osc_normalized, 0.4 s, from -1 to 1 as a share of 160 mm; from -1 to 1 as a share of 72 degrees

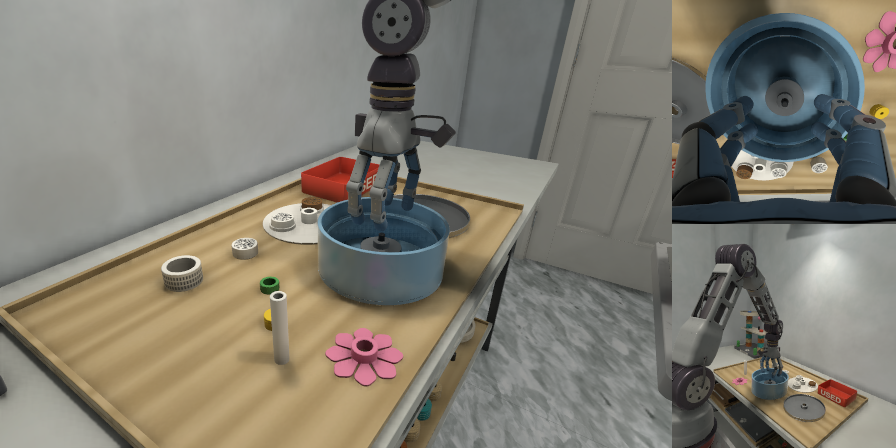R 759 139 118, 0 0 -100, 0 100 0, 67, tips 19 -41 147, 18 42 147, -18 42 147, -18 -42 147. Base. Camera 509 640 362, 50 -75 -44, -83 -56 1

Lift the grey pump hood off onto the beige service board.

[0.003, -0.002, -0.049, 0.000, 0.000, 0.000, -0.07, 0.000, 0.000, 0.000, 0.000, 0.000, 0.000, 0.000, 0.000, 0.000, 0.000, 0.000, 0.000, 0.000, 0.000, 0.000]
